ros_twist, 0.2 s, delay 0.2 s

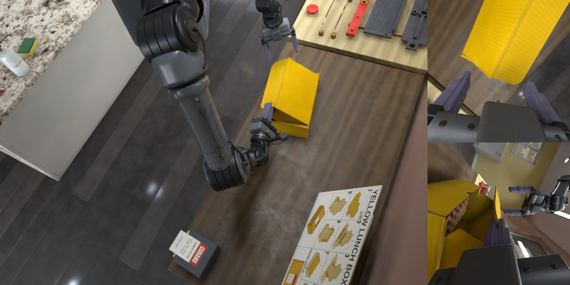R 233 -57 955, 25 97 0, -53 14 84, 2. L 295 155 1004, 23 -27 -93, -97 -3 -23, 94. Base. Camera 230 -734 2015, -17 45 -88, 98 3 -17

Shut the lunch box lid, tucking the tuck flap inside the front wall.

right_twist: {linear: {x: 0.007, y: 0.000, z: -0.033}, angular: {x: -0.16, y: -0.69, z: 0.00}}
right_gripper: {position: 0.000}
left_twist: {linear: {x: 0.004, y: -0.109, z: -0.037}, angular: {x: 0.44, y: 0.23, z: -0.49}}
left_gripper: {position: 0.094}
cmd_vel: {linear: {x: 0.000, y: 0.000}, angular: {z: 0.00}}
